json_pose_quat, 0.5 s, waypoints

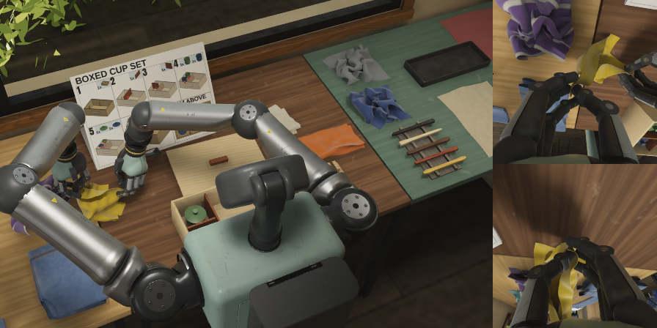R 577 168 54, -10 31 -95, -95 -30 0, 0, tips 0 -9 145, 23 -4 145, 0 8 148, -23 1 145. L 561 308 151, 0 2 -100, 6 -100 -2, 0, tips 0 4 145, 23 -4 146, 0 -13 147, -23 3 145. Base. Camera -522 378 1554, 55 -30 -78, -42 -91 5
{"right": {"position": [0.577, 0.168, 0.054], "rotation": [0.096, -0.796, 0.583, 0.135], "gripper": 0.000, "thumb": [0.000, -0.009, 0.145], "index": [0.023, -0.004, 0.145], "middle": [0.000, 0.008, 0.148], "ring": [-0.023, 0.001, 0.145]}, "left": {"position": [0.561, 0.308, 0.151], "rotation": [0.010, -1.000, -0.028, -0.001], "gripper": 0.000, "thumb": [0.000, 0.004, 0.145], "index": [0.023, -0.004, 0.146], "middle": [0.000, -0.013, 0.147], "ring": [-0.023, 0.003, 0.145]}, "base": [0.000, 0.000, 0.000]}

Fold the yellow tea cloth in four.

{"right": {"position": [0.578, 0.164, 0.073], "thumb": [0.000, 0.001, 0.141], "middle": [0.000, -0.001, 0.145], "ring": [-0.023, 0.001, 0.144]}, "left": {"thumb": [0.000, -0.003, 0.142], "index": [0.023, -0.003, 0.145], "middle": [0.000, -0.006, 0.145], "ring": [-0.023, 0.004, 0.145]}}
